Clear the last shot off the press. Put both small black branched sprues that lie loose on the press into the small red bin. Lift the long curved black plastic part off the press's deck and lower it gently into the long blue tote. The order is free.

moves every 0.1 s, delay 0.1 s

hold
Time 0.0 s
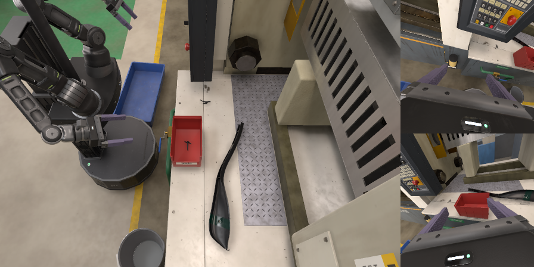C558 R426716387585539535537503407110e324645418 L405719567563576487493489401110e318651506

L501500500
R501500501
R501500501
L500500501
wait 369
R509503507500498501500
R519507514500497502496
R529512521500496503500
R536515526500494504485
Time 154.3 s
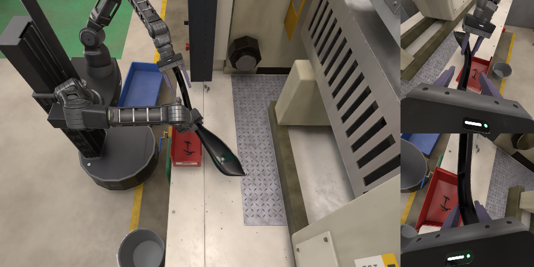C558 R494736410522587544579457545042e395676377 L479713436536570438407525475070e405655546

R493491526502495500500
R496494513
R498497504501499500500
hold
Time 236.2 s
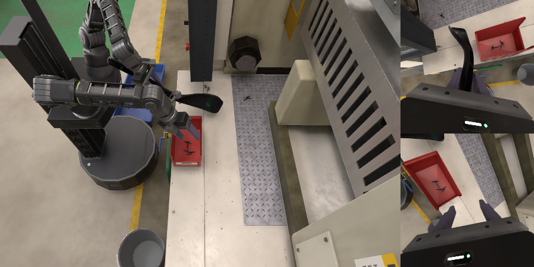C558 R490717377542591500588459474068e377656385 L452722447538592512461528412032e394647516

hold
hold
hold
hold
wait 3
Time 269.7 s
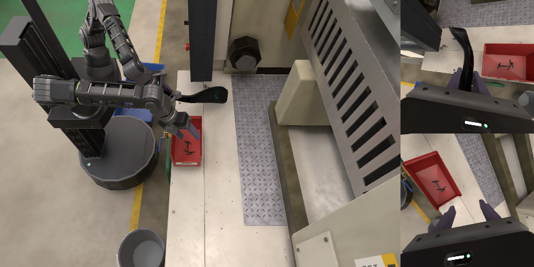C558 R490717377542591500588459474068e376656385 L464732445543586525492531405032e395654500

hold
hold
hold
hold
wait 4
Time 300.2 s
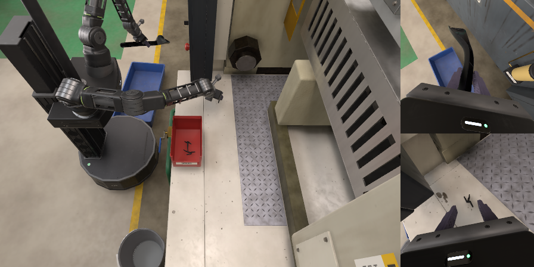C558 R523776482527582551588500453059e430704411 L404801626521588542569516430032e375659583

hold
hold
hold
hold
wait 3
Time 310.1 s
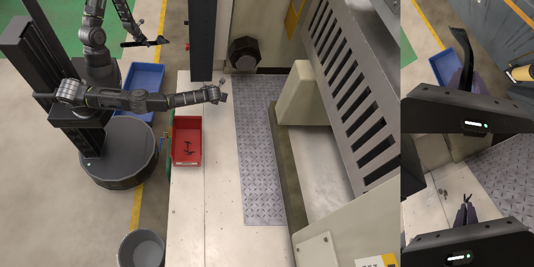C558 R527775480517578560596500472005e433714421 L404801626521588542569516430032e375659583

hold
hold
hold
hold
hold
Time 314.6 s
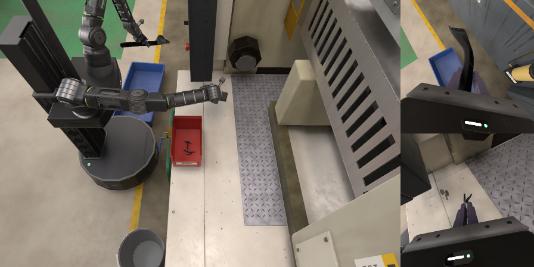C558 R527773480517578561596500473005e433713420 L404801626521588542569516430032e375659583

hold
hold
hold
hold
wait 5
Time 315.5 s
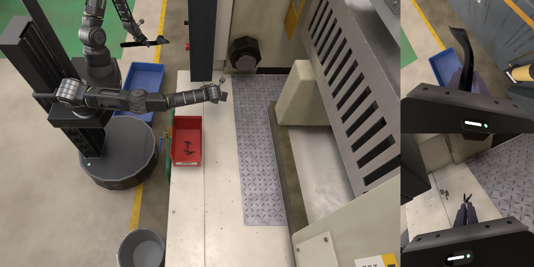C558 R527773480517578561596500473005e433713420 L404801626521588542569516430032e375659583

hold
hold
hold
hold
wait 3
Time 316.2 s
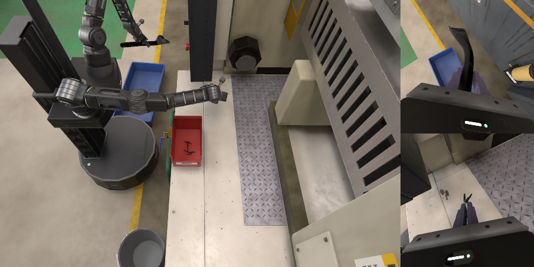C558 R527773480517578561596500473005e433713420 L404801626521588542569516430032e375659583

hold
hold
hold
hold
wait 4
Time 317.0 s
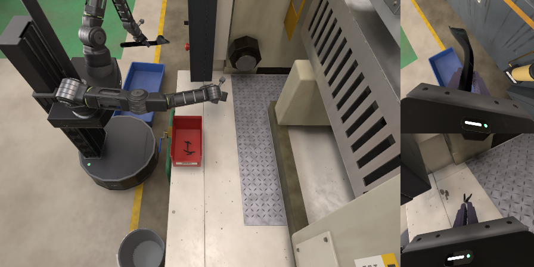C558 R527773480517578561596500473005e433713420 L404801626521588542569516430032e375659583

hold
hold
hold
hold
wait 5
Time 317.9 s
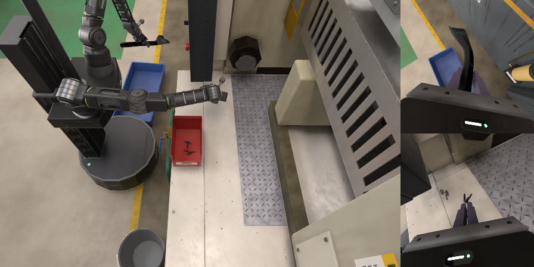C558 R527773480517578561596500473005e433713420 L404801626521588542569516430032e375659583

hold
hold
hold
hold
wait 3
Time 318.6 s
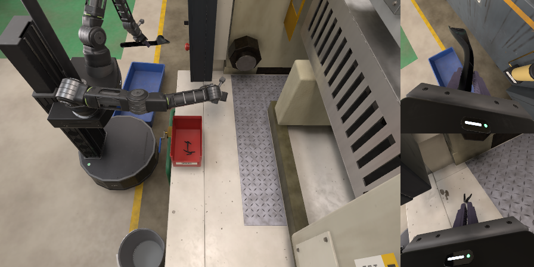C558 R527773480517578561596500473005e433713420 L404801626521588542569516430032e375659583

hold
hold
hold
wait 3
R495494490499503500500
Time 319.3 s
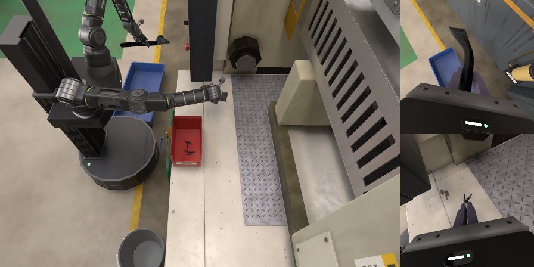C558 R527773480517578561596500473005e433713420 L404801626521588542569516430032e375659583

R489487480497505501500
R482481468495507502500
R476478462494510503500
R473476458494511503500
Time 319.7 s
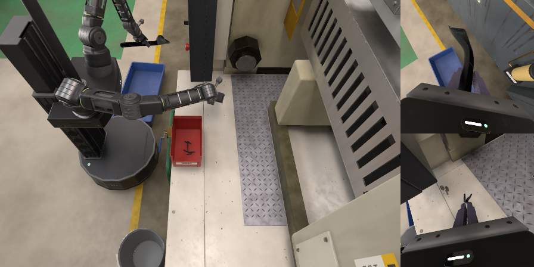C558 R520766468522582553592500461005e426700402 L404801626521588542569516430032e375659583

R472476457494511504500
R471477457494511504500
R471477458494512504500e471460482
R472477457494512505500
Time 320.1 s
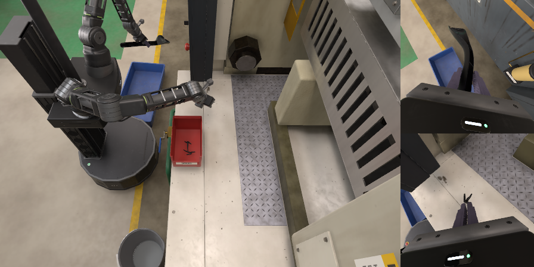C558 R507756450527587541584500445005e412682389 L404801626521588542569516430032e375659583

R473478456494512505500
R471481455494512506500
R470486455494513506500
R467497457494513507500
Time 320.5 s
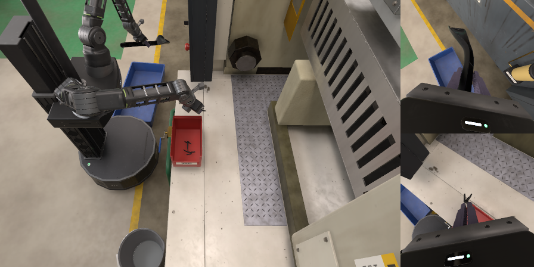C558 R495749430526593527572500430005e398668385 L404801626521588542569516430032e375659583

R466509461493513508500
R476525472493513508500
R490538484494513507500
R502546494496510506500
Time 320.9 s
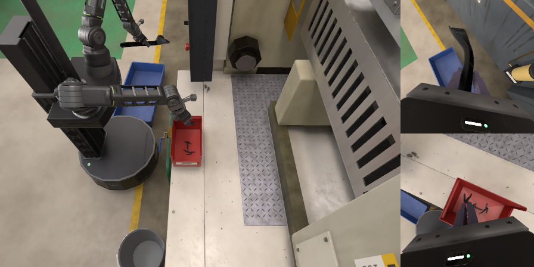C558 R485759418519597514556500417005e395665386 L404801626521588542569516430032e375659583

R508547500497507504500
R507540501
R504531501499502499500
R501523501
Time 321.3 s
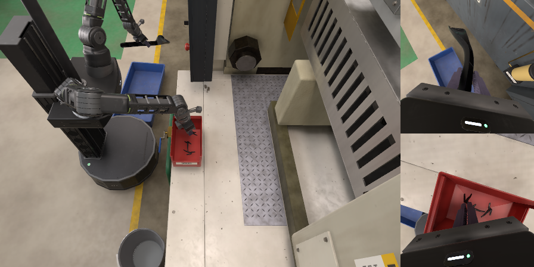C558 R488777418516598510550500413005e404674386 L404801626521588542569516430032e375659583

R500518500500500500519
R500510500
R499503499
hold
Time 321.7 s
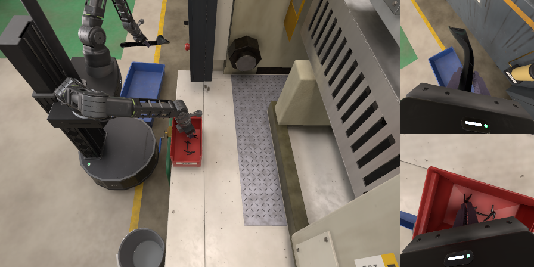C558 R488783419516598510550500413007e406676386 L404801626521588542569516430032e375659583

hold
hold
hold
hold
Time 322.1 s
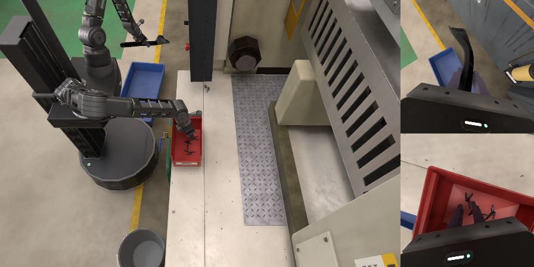C558 R488782418516598510550500413024e406676386 L404801626521588542569516430032e375659583

hold
hold
hold
hold
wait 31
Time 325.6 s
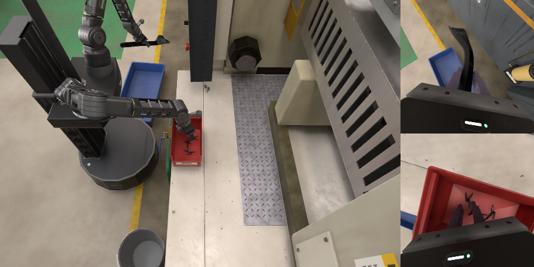C558 R488782418516598510550500413024e406676386 L404801626521588542569516430032e375659583

hold
hold
hold
hold
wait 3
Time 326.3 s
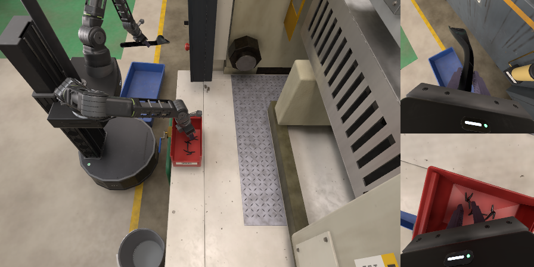C558 R488782418516598510550500413024e406676386 L404801626521588542569516430032e375659583

hold
hold
hold
hold
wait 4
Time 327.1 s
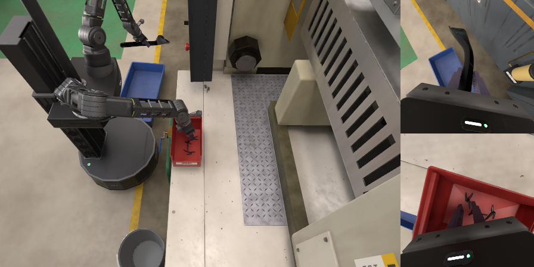C558 R488782418516598510550500413024e406676386 L404801626521588542569516430032e375659583

hold
hold
hold
hold
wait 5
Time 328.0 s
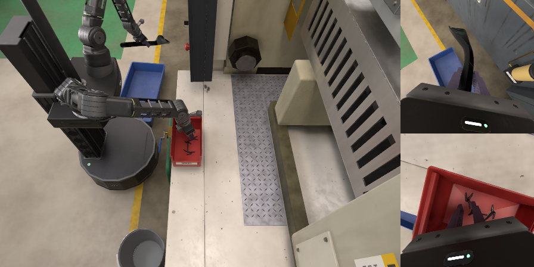C558 R488782418516598510550500413024e406676386 L404801626521588542569516430032e375659583

hold
hold
hold
hold
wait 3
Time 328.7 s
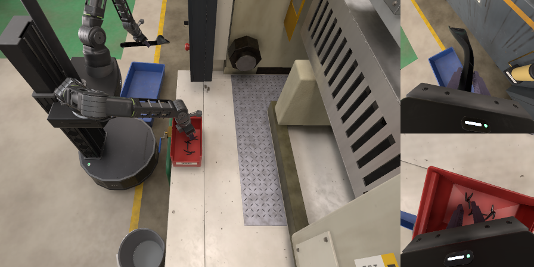C558 R488782418516598510550500413024e406676386 L404801626521588542569516430032e375659583

hold
hold
hold
hold
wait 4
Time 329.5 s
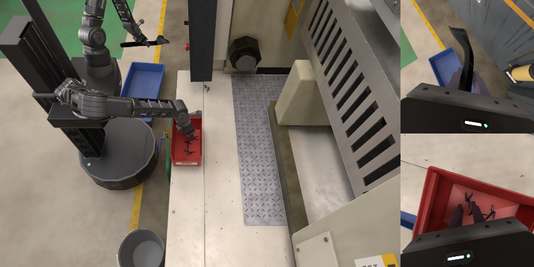C558 R488782418516598510550500413024e406676386 L404801626521588542569516430032e375659583

hold
hold
hold
hold
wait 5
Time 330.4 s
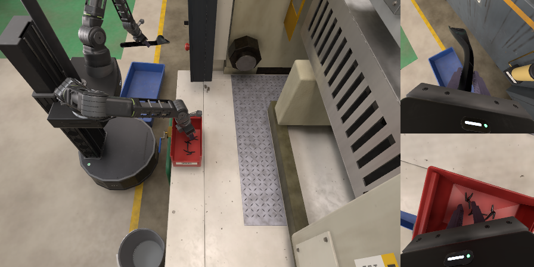C558 R488782418516598510550500413024e406676386 L404801626521588542569516430032e375659583

hold
hold
hold
hold
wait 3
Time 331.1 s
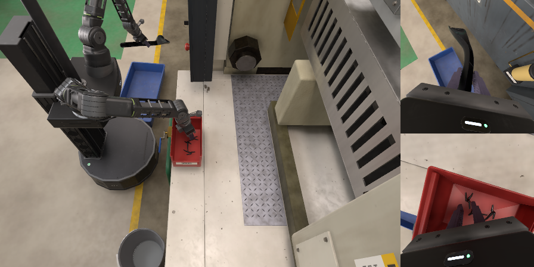C558 R488782418516598510550500413024e406676386 L404801626521588542569516430032e375659583

hold
hold
hold
hold
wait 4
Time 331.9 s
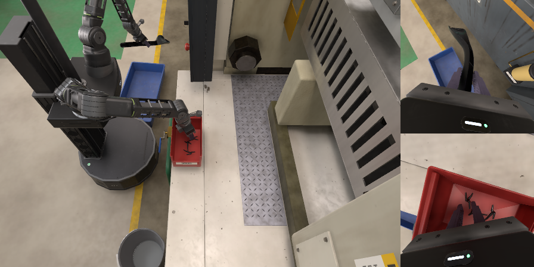C558 R488782418516598510550500413024e406676386 L404801626521588542569516430032e375659583

hold
hold
hold
hold
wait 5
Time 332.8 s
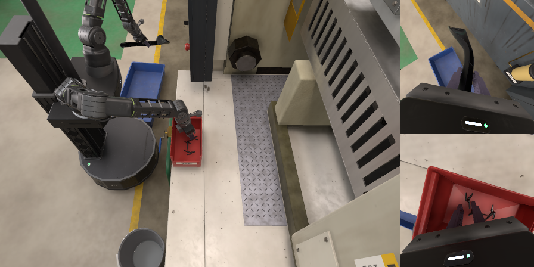C558 R488782418516598510550500413024e406676386 L404801626521588542569516430032e375659583

hold
hold
hold
hold
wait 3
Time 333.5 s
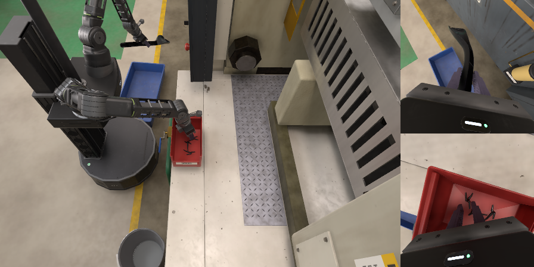C558 R488782418516598510550500413024e406676386 L404801626521588542569516430032e375659583

hold
hold
hold
hold
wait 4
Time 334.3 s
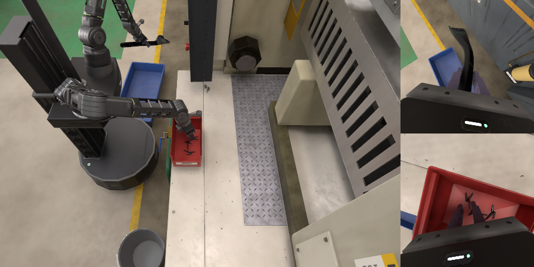C558 R488782418516598510550500413024e406676386 L404801626521588542569516430032e375659583

hold
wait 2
R499497500
R499488499
R498477498
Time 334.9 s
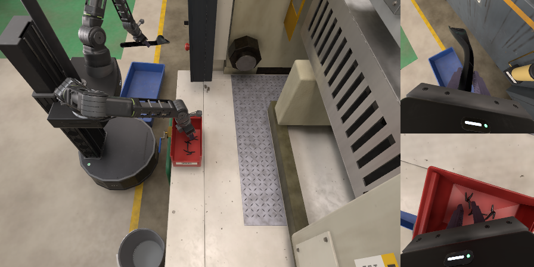C558 R488781419516598510550500413024e405675386 L404801626521588542569516430032e375659583

R493466496
R488457494501501501500
R480456489501501502500
R472460486502501503500
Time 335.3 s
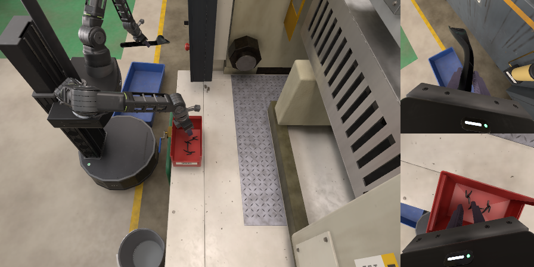C558 R484766416516598510549501413024e396666386 L404801626521588542569516430032e375659583

R464468484502501503500
R458476482501501503500
R454489481501501503500
R453503480501501503500
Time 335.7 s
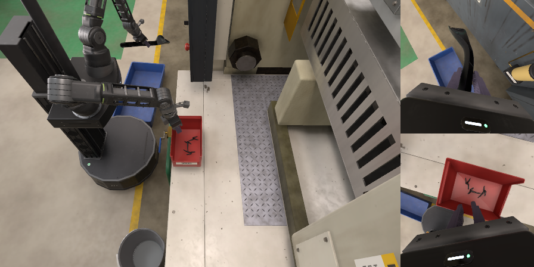C558 R468753409513598511548504412024e379654389 L404801626521588542569516430032e375659583

R457518480501501503500
R464530480501502502500
R470537481501502500500
R473540482500502499500
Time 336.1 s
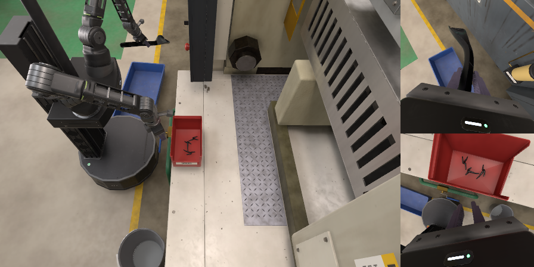C558 R451763401511599512545506411024e372650390 L404801626521588542569516430032e375659583

R474541482499502497500
R474541483498503496500
R473540483498503495500
R473540483498503494500
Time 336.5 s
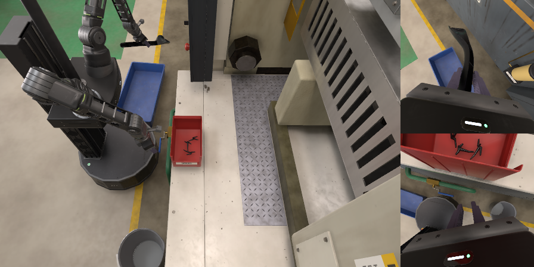C558 R439781394516598510542503409024e371653386 L404801626521588542569516430032e375659583

R473538484498503494500
R475534486498503495500
R481525489498502496500
R486517492499501498500
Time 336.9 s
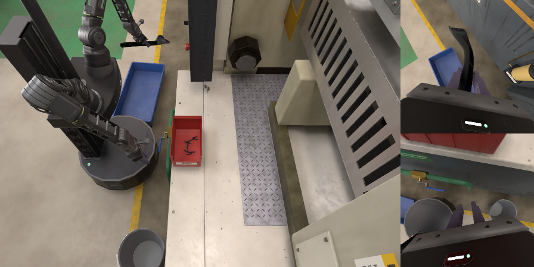C558 R429796388523597507539498408024e372656382 L404801626521588542569516430032e375659583

R492508495
R497502498
hold
hold
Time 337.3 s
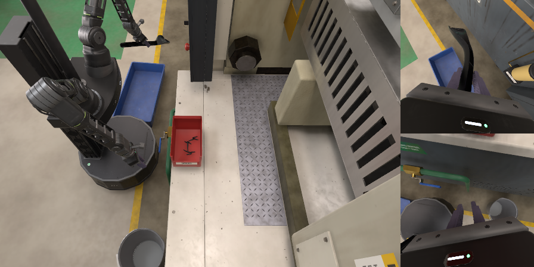C558 R426801386525597507538496408024e374658381 L404801626521588542569516430032e375659583

hold
hold
hold
R500500500
hold
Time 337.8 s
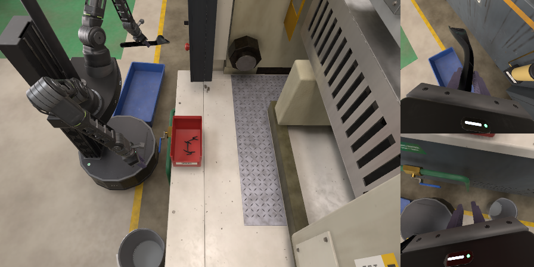C558 R426801386525597506538496408024e374658382 L404801626521588542569516430032e375659583

hold
R499500500
hold
hold
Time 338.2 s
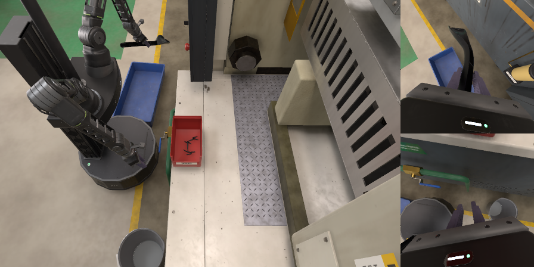C558 R426801386525597506538496408024e375658382 L404801626521588542569516430032e375659583

hold
hold
R500501500 L500500500
R500504500e502503502 L500503500e498504500
R499507500e500507502 L500506500e498507499
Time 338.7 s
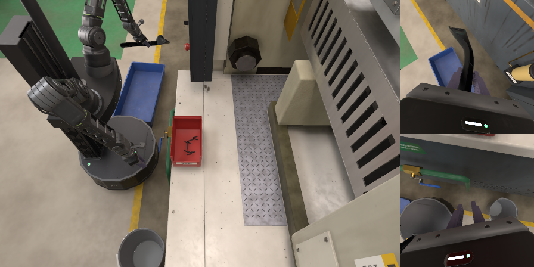C558 R426802386525597506538496408024e375658382 L404802626521588542569516430032e375660584

R499511500e499511501 L499510500e499510499
R499514500e500514500 L499513500e499514499
R500518500e500518500 L499516500e499517499
R500520500e501520500 L500519500e500520500
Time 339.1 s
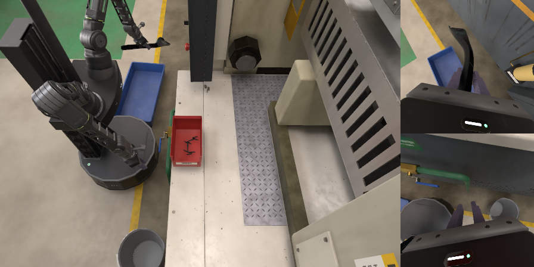C558 R426808386525597506538496408024e375665382 L404808626521588542569516430032e375666583

R499523500e505521501 L500522500e501522502
R499525500e508522502 L500524500e502524503
R500524500e505522501 L499523500e501523501
R500521499e501521500 L499520500e500521500
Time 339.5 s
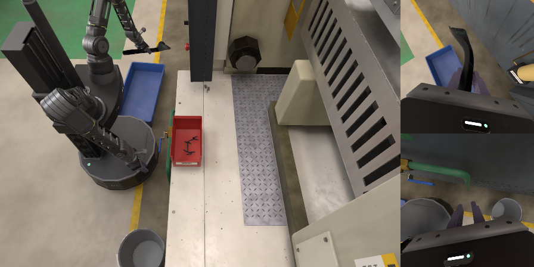C558 R426819387525597506538496408024e378675383 L404819626521588542569516430032e375677584

R499520499e500520500 L499519500e499519499
R499520500e499520500 L500519500e499520499
R499522500e501521500 L500521500e500521500
R499520500e500521500 L499519500e500520499
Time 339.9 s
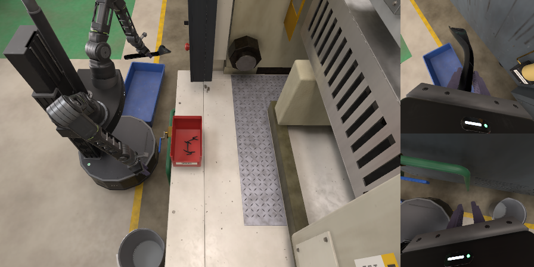C558 R426827386525597506538496408024e377681383 L404827626521588542569516430032e375684584

R500520500e500520500 L499519500e500519499
R500521500e502521500 L500520500e500520500
R500520500e500521500 L500519500e500520500
R500519500e498520500 L500518500e499519499
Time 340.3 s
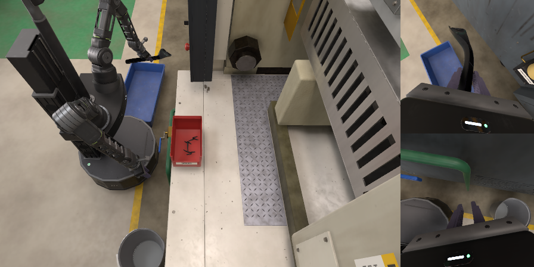C558 R426837386525597506538496408024e378693383 L404838626521588542569516430032e375695585

R499521499e500521500 L499519500e499520499
R499521500e499521500 L499519500e499520499
R500521500e500521500 L500520500e500521500
R499520499e499520500 L500519500e500520499
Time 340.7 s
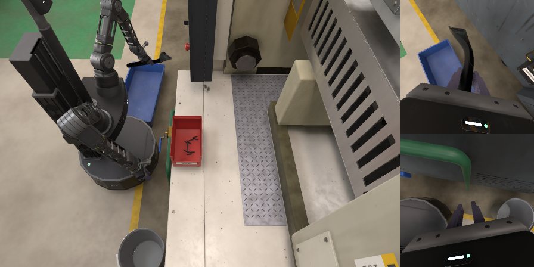C558 R426847386525597506538496408024e378702383 L404847626521588542569516430032e375704584

R500521500e500521500 L500520500e500521500
R500522500e502521500 L499521500e500522501
R500521500e501520500 L499520500e500521500
R499519500e498520500 L500518500e500519498
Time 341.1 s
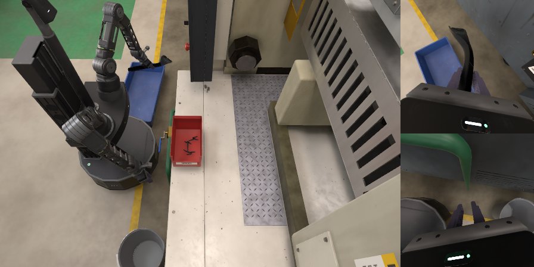C558 R426855386525597506538496408024e378710383 L404855626521588542569516430032e375712585

R499519500e498520500 L500518500e500519499
R500521500e501520500 L500520500e500520500
R500521500e501521500 L500520500e500521500
R499521500e500521500 L499520500e499520500
